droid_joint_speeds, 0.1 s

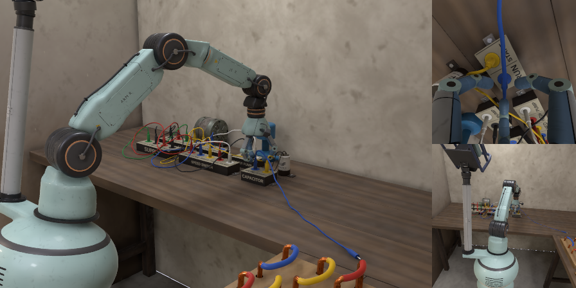R joints 14 33 73 3 63 -135, 559 -145 65, 0 -1 -100, -49 87 -1, 39, tips 0 -28 133, 24 14 133, -24 14 132. Torso joints 134. Base. Camera -723 -1104 560, 72 64 -26, 66 -75 -1

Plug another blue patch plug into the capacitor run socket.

[0.00, -0.07, -0.07, 0.00, 0.14, 0.00, 0.72, 0.000, 0.000, 0.000, 0.000, 0.000, 0.000, 0.000, 0.000, 0.000, 0.000, 0.000, 0.000, 0.00]
